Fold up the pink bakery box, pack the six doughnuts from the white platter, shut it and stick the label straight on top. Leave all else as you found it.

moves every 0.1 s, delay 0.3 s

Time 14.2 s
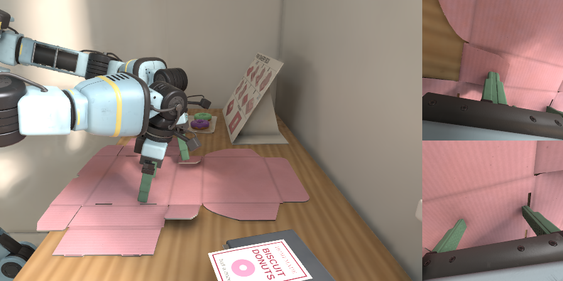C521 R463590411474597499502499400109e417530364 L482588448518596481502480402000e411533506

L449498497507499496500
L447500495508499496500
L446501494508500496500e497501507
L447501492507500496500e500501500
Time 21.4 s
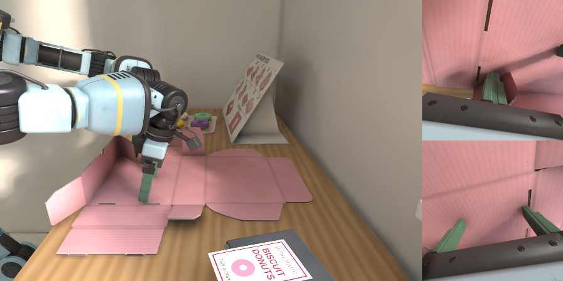C521 R464590411475597499501499400110e417529364 L444589452482597485501485401000e406534523

L516497506501499495500e501492502
R498508497497499501486 L517498505501499495500
R500498495498500498500 L518499503502499495500
R502486491499500495477 L520499500504500495500
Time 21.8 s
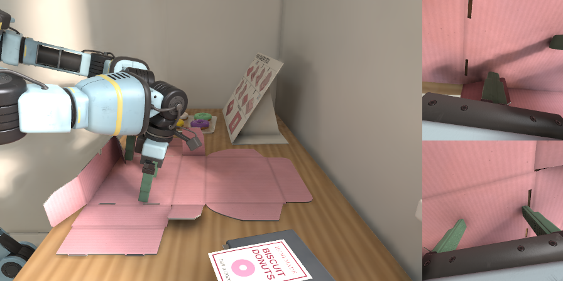C521 R464590411475597499501499400110e417529364 L443589449484598486501486401000e408534520

R499475487500500493500 L523497496505500495500
R492471483501500493478 L524498496506499495515
R487474481501500493500 L520500496505499495500
R484475479500500493478 L515500495503500496526
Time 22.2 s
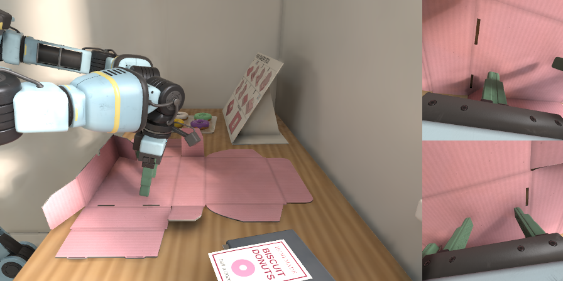C521 R464586409480598499501499400078e417528360 L452588450491599490501490400000e409531518

R481477479500500493500 L510502495502500498500
R480477479500500493479e489487462 L508502496502500499515
R474480481500500493500 L507502495502500499500
R465483485500500494483 L507501496501500499515
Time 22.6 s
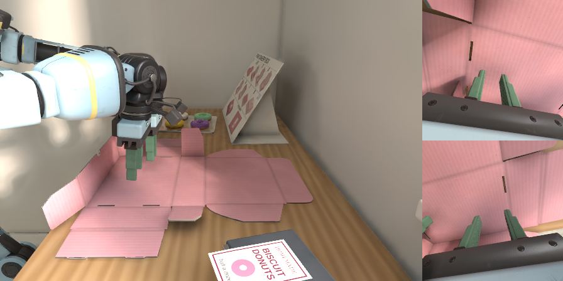C521 R458574401491600500501500400041e415523343 L459588448497600496501496400029e412529510

R455489491500500495500 L506501496501500499500
R448496497500500496490 L506502496501500499512
R448508500500500497500 L506506496502500499500
R453518501500500498500e491508488 L505509496
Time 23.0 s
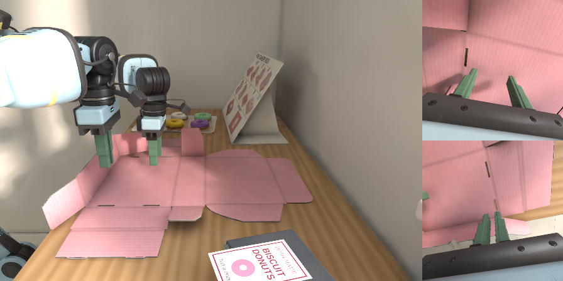C521 R445566393502600500501500400010e410519327 L462588446498600498501498400058e413529505

R464526502 L503512498
R478526503 L501513500500500499500
R489517503 L500510501
hold
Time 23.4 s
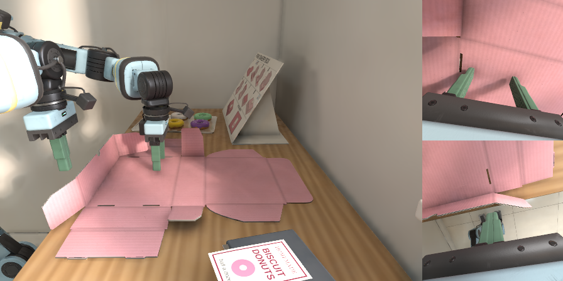C521 R424571394508600500501499400000e405521319 L465591444499600501501501400070e413529501

R501501500
hold
hold
hold
R502500500
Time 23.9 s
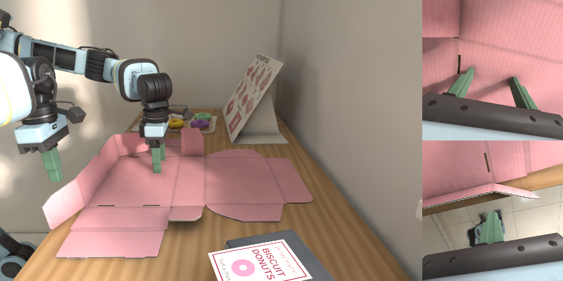C521 R420576394507600499501499400000e404525319 L465592444500600501501501400070e413530500

R503501500
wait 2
R501500500
hold
R501506495501500500500
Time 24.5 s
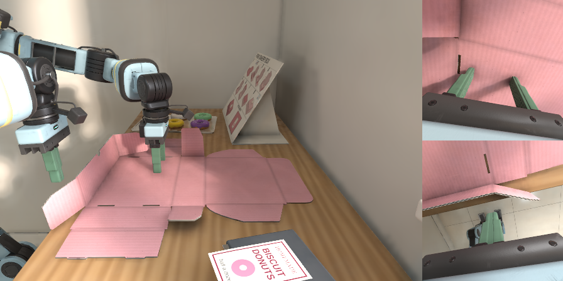C521 R420577394507600499501499400000e404525319 L465592444500600501501501400070e413530500

R502516487
R507520475501500501500
R513516463500499504500
R525509462501499505500
R537504472503500504500
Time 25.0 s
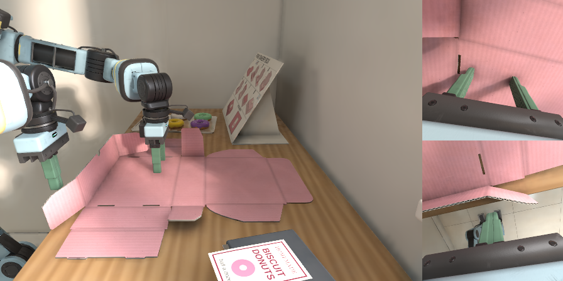C521 R421581390507600500501500400000e402527316 L465592444500600501501501400070e413530500

R544503490505500504500e504497503
R546505509506500504500e516500518
R540507527507500505500
R528507540507499507500
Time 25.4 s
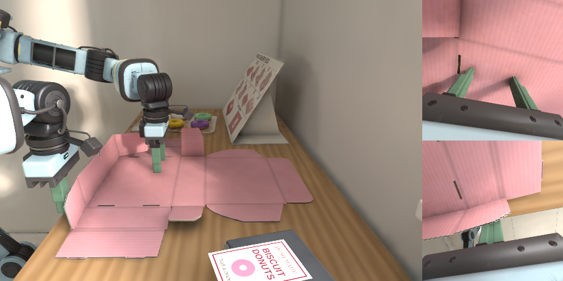C521 R432584377500600504501504400000e394527308 L465592444500600501501501400070e413530500

R512506546505499509500
R498504547503499510500
R488502541501499508500
R482501530500499505500e508502518
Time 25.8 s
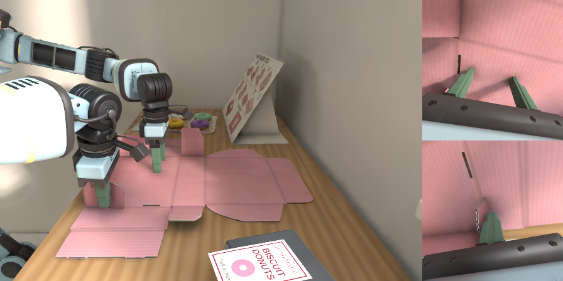C521 R447587389490599514502514401000e403529319 L465592444500600501501501400070e413530500

R490501515500500501500
R507499501501501496500
R524496491501501493500
R534494486501501490500
